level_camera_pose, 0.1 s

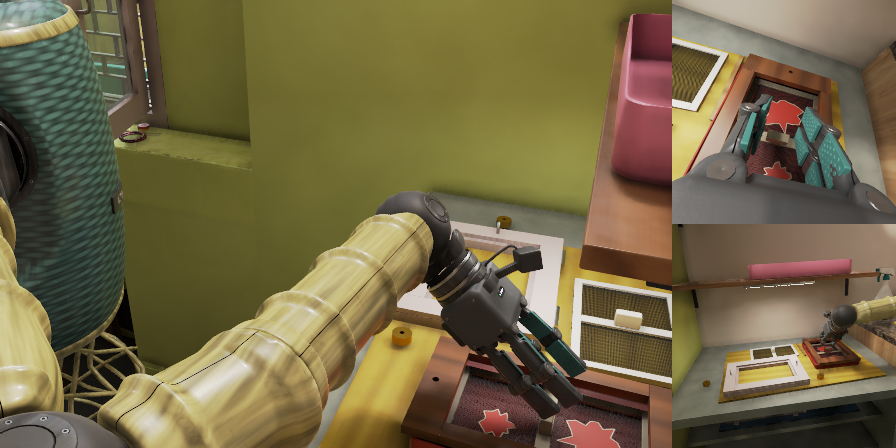R 243 478 567, 70 65 -30, -39 0 -92, 42. Camera 564, 0 45 89, 100 0 0
R561620392570565470461500408042

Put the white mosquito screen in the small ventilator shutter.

R565616397569565470461500408045
